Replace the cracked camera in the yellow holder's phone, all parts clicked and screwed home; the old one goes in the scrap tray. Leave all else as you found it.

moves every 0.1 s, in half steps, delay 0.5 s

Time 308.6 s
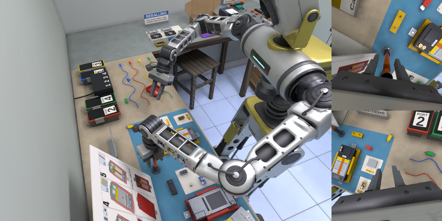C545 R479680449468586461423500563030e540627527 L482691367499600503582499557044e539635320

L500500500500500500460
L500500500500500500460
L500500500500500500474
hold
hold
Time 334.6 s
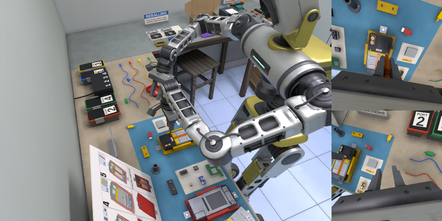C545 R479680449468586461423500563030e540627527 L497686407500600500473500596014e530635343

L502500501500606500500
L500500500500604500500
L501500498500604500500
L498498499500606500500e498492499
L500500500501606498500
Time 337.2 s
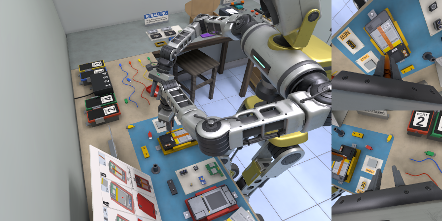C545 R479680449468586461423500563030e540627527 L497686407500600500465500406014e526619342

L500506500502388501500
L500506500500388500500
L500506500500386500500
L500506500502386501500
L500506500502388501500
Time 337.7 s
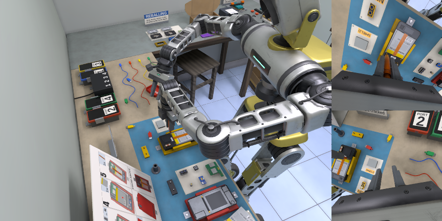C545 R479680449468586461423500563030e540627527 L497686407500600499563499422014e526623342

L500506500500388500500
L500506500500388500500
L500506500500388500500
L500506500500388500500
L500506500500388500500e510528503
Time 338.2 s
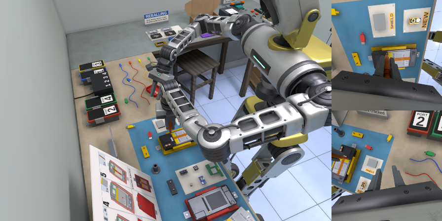C545 R479680449468586461423500563030e540627527 L497686407500600500599500516014e527626342

L500506500500388500500
L500506500500388500500
L500506500500386500500
L500506500500386500500
L500506500500388500500
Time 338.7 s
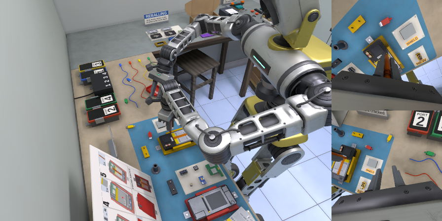C545 R479680449468586461423500563030e540627527 L497686407500600500537500593014e529630342

L500506500500388500500
L500504500500396500500
L500502500500434500500
L500498500500482500500
L500496500500540500500
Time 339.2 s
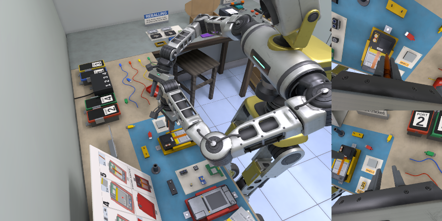C545 R479680449468586461423500563030e540627527 L497686407500600500438500578014e531636344

L500496500500586500500
L500498500500604500500
L500500500502608501500e495484493
L500500500502610501500
L500500500500610500500
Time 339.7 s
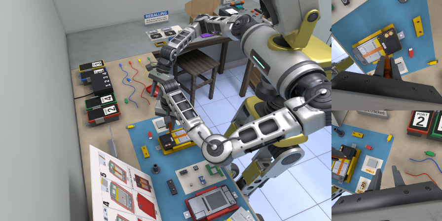C545 R479680449468586461423500563030e540627527 L497686407500600500407500536014e533640345

L500500500500610500500
L500500500500610500500
L501500498500608500500
L501500498500608500500
L498498499500610500500
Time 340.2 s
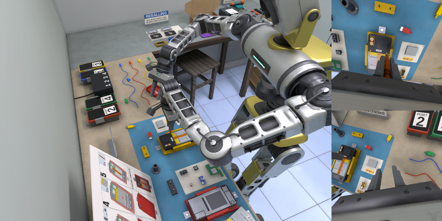C545 R479680449468586461423500563030e540626527 L497686407500600500480500598014e530635343

L500500500500610500500
L499500502500610500500
L500500500500610500500
L500500500500608500500
L500500500500608500500
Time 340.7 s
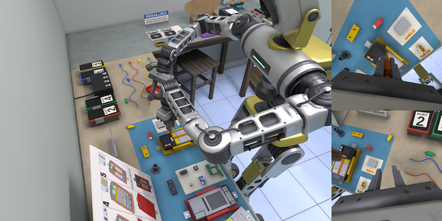C545 R479680449468586461423500563030e540627527 L497686407500600500574500567014e528629342

L500500500500610500500e497494501
L500502500501610498500
L500502500501610498500
L500500500500610500500
L499500502499610502500
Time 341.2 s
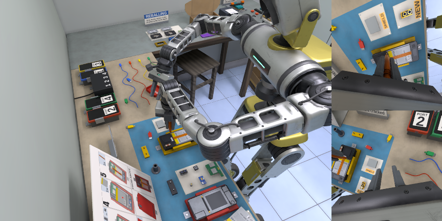C545 R479680449468586461423500563030e540627527 L497686407500600500596500470014e527624342

L499500502500610500500
L500500500500608500500
L500500500500602500500
L500502500500564500500
L500506500500522500500
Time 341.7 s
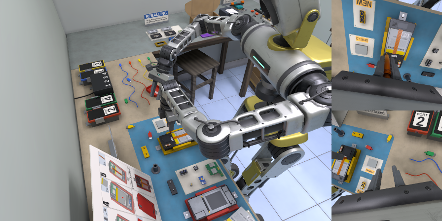C545 R479680449468586461423500563030e540627527 L497686407500600500522500402014e526622342

hold
hold
hold
L500506500500452500500
L500506500500406500500
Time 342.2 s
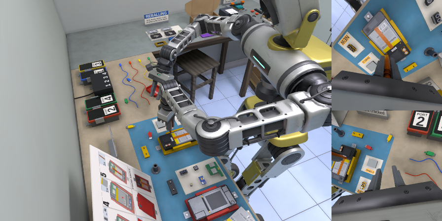C545 R479680449468586461423500563030e540627527 L497686407500600500445500416014e526619342

L500506500500390500500
L500506500500388500500
L500506500500388500500
L500506500502388501500
L501506498502388501500e505524498
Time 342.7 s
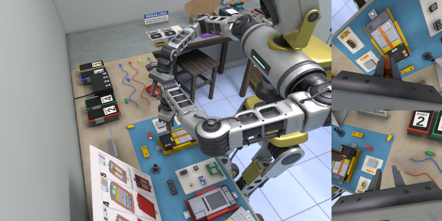C545 R479680449468586461423500563030e540627527 L497686407500600500466500406014e526619342

L500506500500388500500
L500506500500388500500
L500506500500388500500
L500506500502388501500
L500506500502386501500
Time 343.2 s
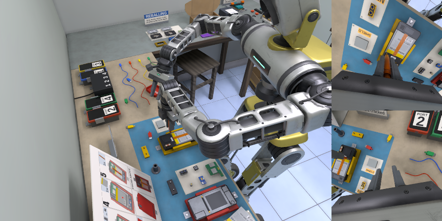C545 R479680449468586461423500563030e540627527 L497686407500600500564500423014e526622342

L500506500500386500500
L500506500500388500500
L500506500500388500500
L500506500502388501500
L500506500500388500500
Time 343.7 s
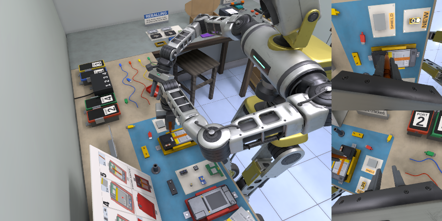C545 R479680449468586461423500563030e540627527 L497686407500600500599500516014e527626342

L500506500500388500500e511530506
L500506500500388500500
L500506500500388500500
L500506500500386500500
L500506500500386500500
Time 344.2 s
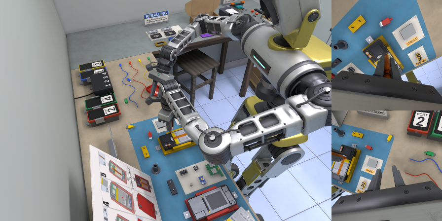C545 R479680449468586461423500563030e540627527 L497686407500600500536500593014e529630342

L500506500500388500500
L500504500500396500500
L500502500500434500500
L500498500500482500500
L500496500500540500500
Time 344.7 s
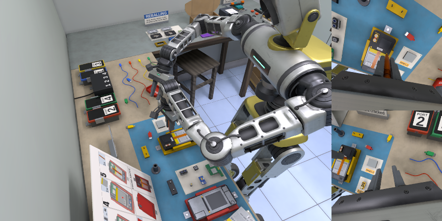C545 R479680449468586461423500563030e540627527 L497686407500600500437500578014e531637344

L500496500500586500500
L500498500500606500500
L500500500500608500500
L500500500500608500500
L500500500500610500500
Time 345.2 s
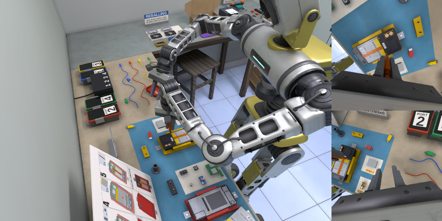C545 R479680449468586461423500563030e540627527 L497686407500600500406500535014e533641345

L501500498500610500500
L501500498501610498500
L500500500501610498500
L500500500500608500500e496488498
L500498500502608501500
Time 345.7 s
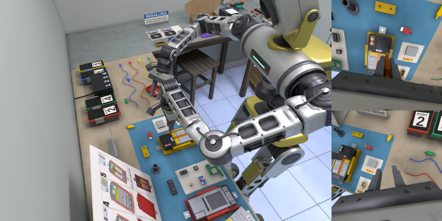C545 R479680449468586461423500563030e540627527 L497686407500600499479500598014e530634343

L500500500500610500500
L498500499500610500500
L499500502500610500500
L500500500500610500500
L500500500500610500500
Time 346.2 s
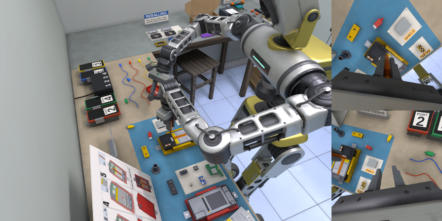C545 R478680449468586461423500563030e540627527 L497686407500600500573500568014e528629342

L500500500500610500500
L500502500500610500500
L500502500500610500500
L500500500500608500500
L500498500500608500500
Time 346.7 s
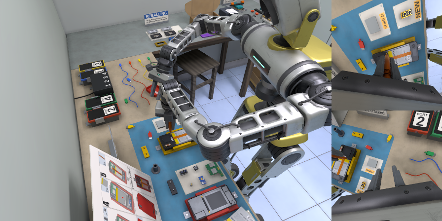C545 R479680449468586461423500563030e540627527 L497686407500600500596500470014e527625342

L500500500498610499500
L499500502498610499500
L499500502500602500500
L500504500500564500500
L501506498500522500500
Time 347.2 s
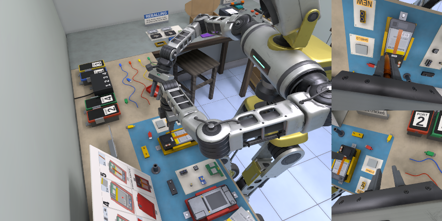C545 R479680449468586461423500563030e540627527 L497686407500600500523500403014e526621341

L500506500
hold
hold
L500506500500454500500
L500506500500406500500e505518496
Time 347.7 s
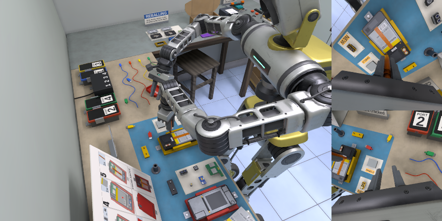C545 R479680449468586461423500563030e540627527 L497686407500600500446500416014e526618342

L500506500500390500500
L500506500502388501500
L501506498502388501500
L500506500502388501500
L500506500500388500500
L500506500500386500500
